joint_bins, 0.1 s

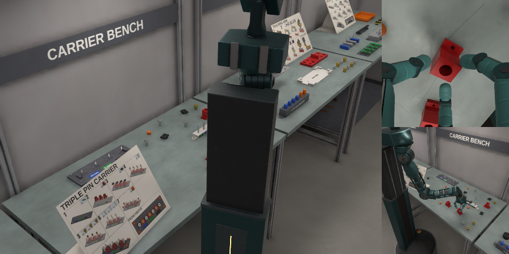R joints -18 14 94 23 -75 144, 478 175 57, 0 0 -100, -58 -82 0, 46, tips 0 -31 153, 27 16 153, -27 16 153. Torso joints 810. Base. Camera -1240 -235 1174, 80 29 -52, 33 -94 -1

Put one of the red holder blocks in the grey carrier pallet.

128 128 126 128 130 127 62 128 130 128 126 127 128 130 127 128 128 128 128 128
